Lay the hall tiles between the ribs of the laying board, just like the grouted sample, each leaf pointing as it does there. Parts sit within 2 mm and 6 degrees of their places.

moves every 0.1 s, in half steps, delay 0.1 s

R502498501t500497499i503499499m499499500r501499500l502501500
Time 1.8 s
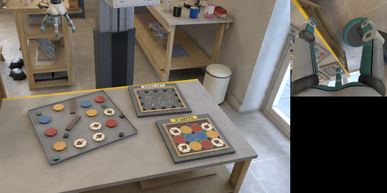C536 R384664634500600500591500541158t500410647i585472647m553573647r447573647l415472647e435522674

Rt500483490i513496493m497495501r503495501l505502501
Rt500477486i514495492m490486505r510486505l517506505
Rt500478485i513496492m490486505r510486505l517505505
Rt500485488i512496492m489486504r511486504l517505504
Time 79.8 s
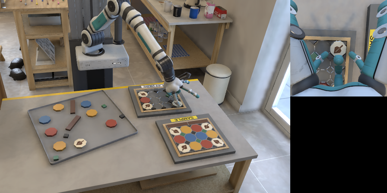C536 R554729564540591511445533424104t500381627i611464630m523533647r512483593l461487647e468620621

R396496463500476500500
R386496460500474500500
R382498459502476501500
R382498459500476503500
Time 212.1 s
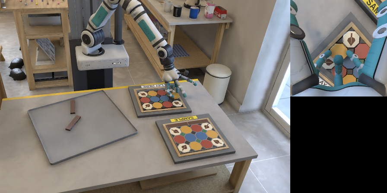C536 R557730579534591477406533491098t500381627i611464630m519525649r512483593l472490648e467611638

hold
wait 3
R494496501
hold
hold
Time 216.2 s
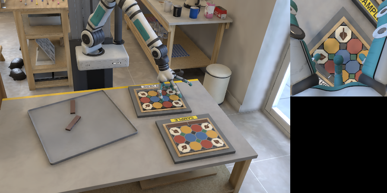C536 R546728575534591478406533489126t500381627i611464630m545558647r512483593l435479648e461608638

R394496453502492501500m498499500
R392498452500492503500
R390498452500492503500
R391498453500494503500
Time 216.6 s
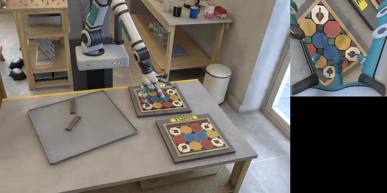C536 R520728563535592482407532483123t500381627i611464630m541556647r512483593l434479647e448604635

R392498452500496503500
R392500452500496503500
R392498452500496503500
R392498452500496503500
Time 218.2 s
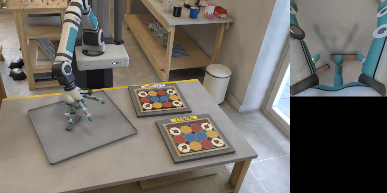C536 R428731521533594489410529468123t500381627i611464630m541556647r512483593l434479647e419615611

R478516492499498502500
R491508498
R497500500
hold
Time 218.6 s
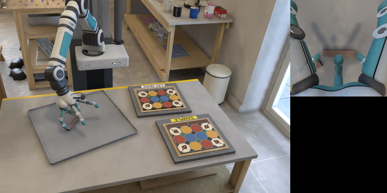C536 R424734519533594490410528467123t500381627i611464630m541556647r512483593l434479647e418617609

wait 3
R502498501
hold
hold
R500500503
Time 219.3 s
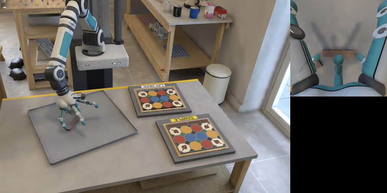C536 R424733519533594489410528467123t500381627i611464630m541556647r512483593l434479647e418617609

hold
hold
R499504502
R497512503500502500500
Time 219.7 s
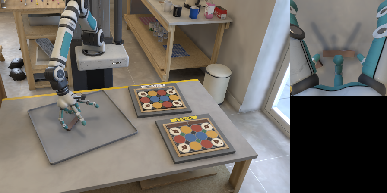C536 R424734519533594489410528467123t500381627i611464630m541556647r512483593l434479647e418617609

R499516504
R500514503
R500508500
hold
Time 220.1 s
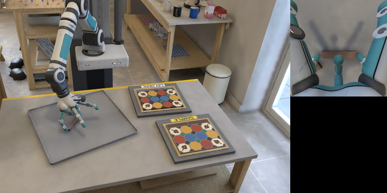C536 R424737519533594489409528468123t500381627i611464630m541556647r512483593l434479647e418618608

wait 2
Rm493490500l512504500
hold
Rl510503500
Rm493492499l508503500
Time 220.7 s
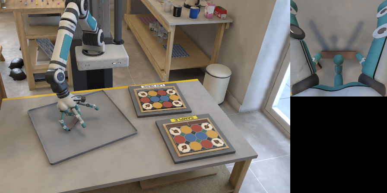C536 R424737519533594489409528468119t500381627i611464630m538551647r512483593l441481647e418618607

Rm491491499l510504500
Rm490490499l512505499
Rm488489499l513506499
Rm487489498l514508498
Rm486490498l514510498
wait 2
R500486503
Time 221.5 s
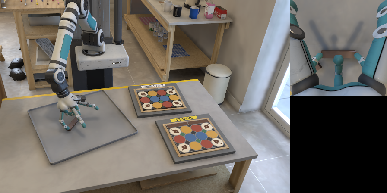C536 R424737519533594489409528468116t500381627i611464630m535547647r512483593l444480647e418618607

R503472505500498500500
R520460516500492500500
R543458532500482500500
R569464551500470500500
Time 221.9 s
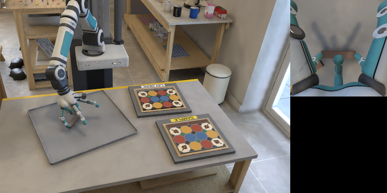C536 R426732521533594490410528466116t500381627i611464630m535548647r512483593l443481647e419616610

R588472566500462500500
R597482571500456500500
R599490572500454500500
R598496573501454498500
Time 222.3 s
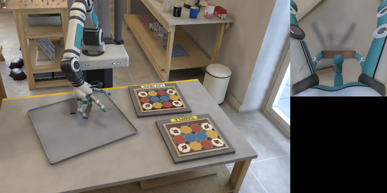C536 R444726534534594499423527442116t500381627i611464630m535548647r512483593l443481647e426609619

R596498572501452498500
R596498572501450498500
R596498572501450498500
R593498572500450500500
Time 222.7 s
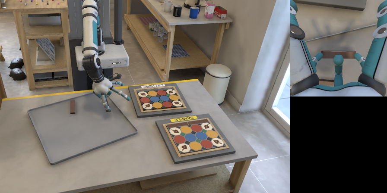C536 R466726550532594511449527418116t500381627i611464630m535548647r512483593l443481647e433607624

R593498572500448500500
R594496571501448498500
R594498571501448498500
R592498571501448498500
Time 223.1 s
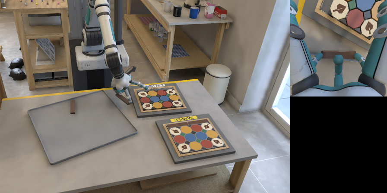C536 R488726567524594523485527405116t500381627i611464630m535548647r512483593l443481647e441606628

R592498571501448498500
R591498568501450498500
R591498568501450498500
R591498568500450500500
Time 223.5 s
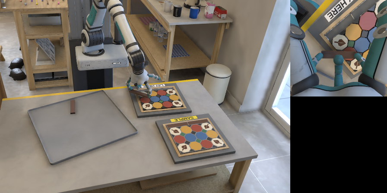C536 R511726584512594532528527408116t500381627i611464630m535548647r512483593l443481647e454608631

R591498568500450500500
R588498566501454498500
R582500561501458498500
R569504551501464498500
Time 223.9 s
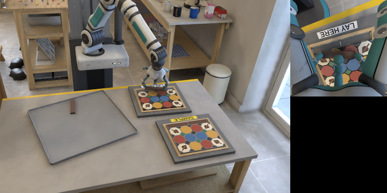C536 R531726599499594534560528425116t500381627i611464630m535548647r512483593l443481647e467613633

R553506540501472498500
R533506526501484498500
R517504514500492500500
R505504507498496499500
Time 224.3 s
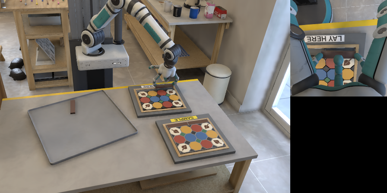C536 R542728607493594534573528437116t500381627i611464630m535548647r512483593l443481647e473616634

R500506503
hold
hold
hold
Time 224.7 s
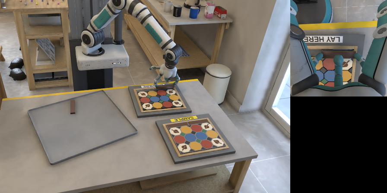C536 R542729608493594533574527438116t500381627i611464630m535548647r512483593l443481647e473616634

hold
R497498500
R496498499
hold
R497496500
hold
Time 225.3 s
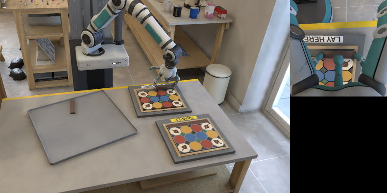C536 R542729607493594533573527438116t500381627i611464630m535548647r512483593l443481647e473616634

hold
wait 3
R496502499509498502500
R495506496514498501500
R497512495510498500500
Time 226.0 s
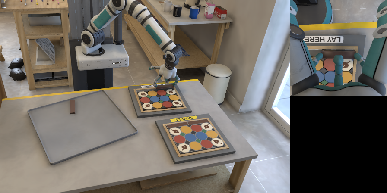C536 R542730607492593537574531440116t500381627i611464630m535548647r512483593l443481647e474617633

R497514500
R497510503500500500500
R499508502
hold
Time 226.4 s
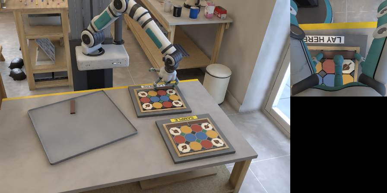C536 R541733607491591540574533441116t500381627i611464630m534548647r512483593l443481647e476620630

hold
hold
Rm506508500l491497500
Rm509512499l486495499
Rm510514498l484494498
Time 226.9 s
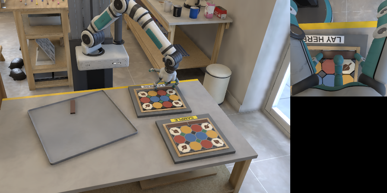C536 R542733607491591540574533441116t500381627i611464630m534549647r512483593l443481647e476620630

Rm506508499l490497499
Rm501500500l499500500
Rm498496501l504502501
hold
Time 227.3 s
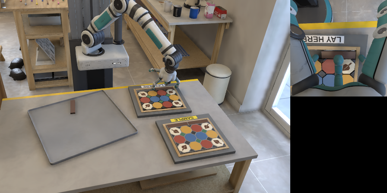C536 R542733607491591540574533441126t500381627i611464630m543560646r512483593l429477646e476620630

hold
hold
R496484502
R494472501
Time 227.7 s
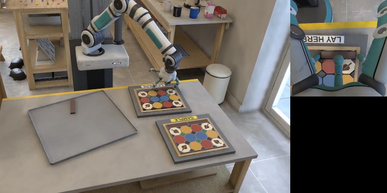C536 R542733607491591540574533441123t500381627i611464630m541557647r512483593l433478647e476620630

R475476493500506500500
R450484483500514500500
R420488472500522500500
R399492463500530500500
